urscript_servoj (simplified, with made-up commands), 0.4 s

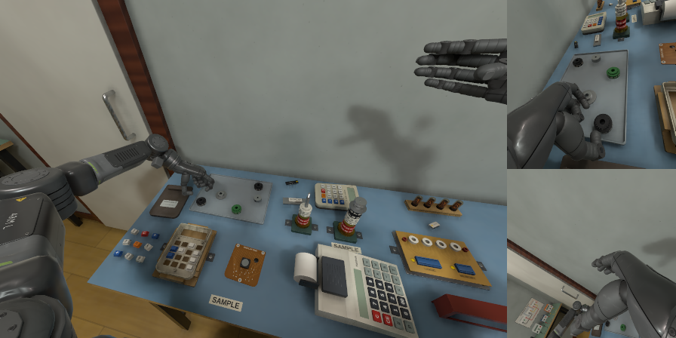R joints 67 42 -18 106 -79 59 -103, 461 -112 505, -19 98 -3, 98 19 -1, 96, tips 15 -12 123, 21 106 124, 4 106 125, -13 107 122, -28 104 102. L joints 74 64 -84 64 131 -70 -58, 473 399 37, -27 -22 -94, -63 78 0, 26, tips 16 -19 107, 17 -75 108, 7 -43 74, -10 -40 66, -22 -39 59. Torso joints 269. Camera 103 32 568, 70 28 -65, 36 -93 -2
right: servoj([1.1639, 0.7346, -0.3198, 1.8557, -1.3759, 1.0211, -1.8011])
right: rq_move(0)
right: set_thumb([0.015, -0.012, 0.123])
right: set_index([0.021, 0.106, 0.124])
right: set_middle([0.004, 0.106, 0.125])
right: set_ring([-0.013, 0.107, 0.122])
right: set_little([-0.028, 0.104, 0.102])
left: servoj([1.2831, 1.1224, -1.4743, 1.1210, 2.2840, -1.2151, -1.0155])
left: rq_move(187)
left: set_thumb([0.016, -0.019, 0.107])
left: set_index([0.017, -0.075, 0.108])
left: set_middle([0.007, -0.043, 0.074])
left: set_ring([-0.010, -0.040, 0.066])
left: set_little([-0.022, -0.039, 0.059])
set_torso([0.269])

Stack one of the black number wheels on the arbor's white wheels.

left: servoj([1.2484, 1.1391, -1.4746, 1.1686, 2.2837, -1.1689, -1.0142])
left: set_ring([-0.010, -0.041, 0.065])
left: set_little([-0.021, -0.039, 0.059])
